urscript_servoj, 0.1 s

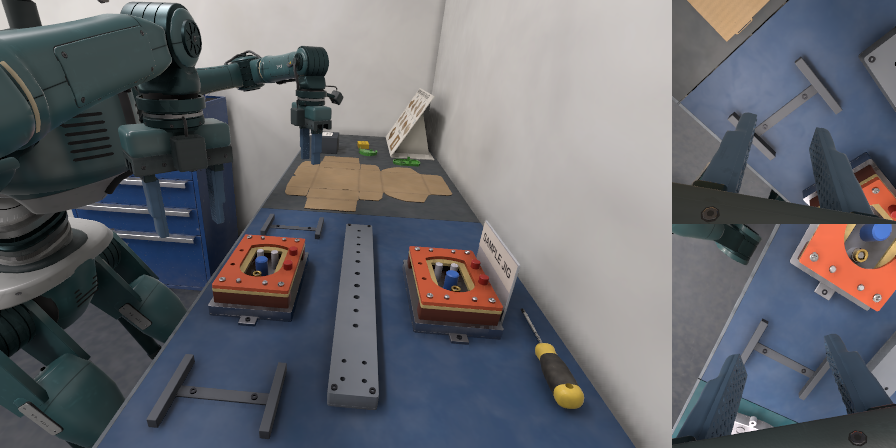R joints 97 47 -76 131 -73 101 133, 311 -151 1002, 0 1 -100, 73 69 1, 60. L joints 102 64 -91 113 -81 97 -93, 407 284 977, 0 0 -100, 60 -80 0, 42. Torso joints 338. Base. Camera 519 -551 1202, -5 90 -43, 100 7 4
servoj([1.6940, 0.8262, -1.3189, 2.2919, -1.2799, 1.7620, 2.3198]) # right
rq_move(116) # right
servoj([1.7767, 1.1158, -1.5810, 1.9772, -1.4155, 1.6971, -1.6295]) # left
rq_move(158) # left
set_torso([0.338])
set_base([0.000, 0.000, 0.0000])

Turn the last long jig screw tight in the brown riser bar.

servoj([1.6834, 0.8803, -1.3169, 2.3045, -1.2854, 1.7691, 2.2768]) # right
servoj([1.7751, 1.1162, -1.5824, 1.9778, -1.4177, 1.6951, -1.6296]) # left
set_torso([0.339])
set_base([0.000, 0.000, 0.0001])
